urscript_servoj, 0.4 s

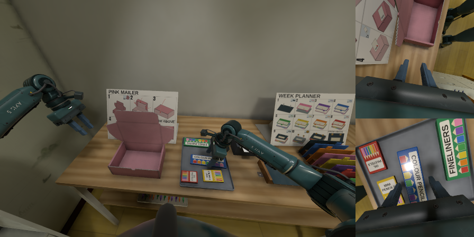R joints 39 40 -48 95 -117 84 -39, 472 -189 38, 6 25 -97, 98 -22 0, 71. L joints 69 49 -52 65 -91 103 -86, 536 356 208, -5 -34 -94, -99 16 0, 32. Torso joints 430. Base. Head -4 38. Camera 116 -6 571, 79 -6 -61, -7 -100 0
servoj([0.6787, 0.6986, -0.8393, 1.6570, -2.0454, 1.4604, -0.6721]) # right
rq_move(90) # right
servoj([1.2039, 0.8580, -0.9001, 1.1357, -1.5936, 1.7941, -1.5000]) # left
rq_move(181) # left
set_torso([0.430])
set_base([0.000, 0.000, 0.0000])
set_head([-0.0727, 0.6594])

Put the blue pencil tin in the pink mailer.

servoj([0.6534, 0.6902, -0.8542, 1.6282, -2.0708, 1.4109, -0.6905]) # right
set_base([0.000, 0.000, -0.0001])
